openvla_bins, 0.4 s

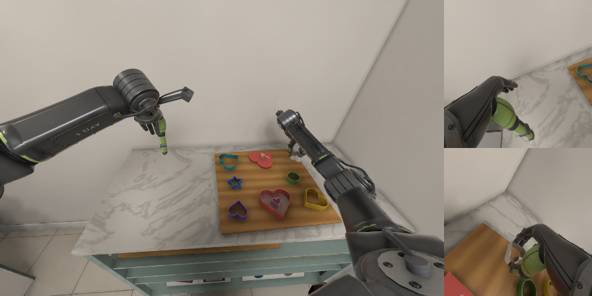R 350 25 758, 0 76 64, 99 -10 11, 43, tips 15 18 124, 24 75 125, 7 76 125, -10 40 59, -21 40 54. L -194 -26 524, 0 78 63, 37 58 -72, 96, tips 15 12 123, 21 -106 124, 4 -106 125, -13 -107 122, -28 -104 102. Base. Camera 583, 0 -78 -63

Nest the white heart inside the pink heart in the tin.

118 111 141 129 61 74 74 128 128 128 128 128 128 128 128 128 128 129 127 128 129 127 128 128 128 128 128 128 255 128 128 128 128 128 128 128 128 128 128 128 128 128 128 128 128 128 128
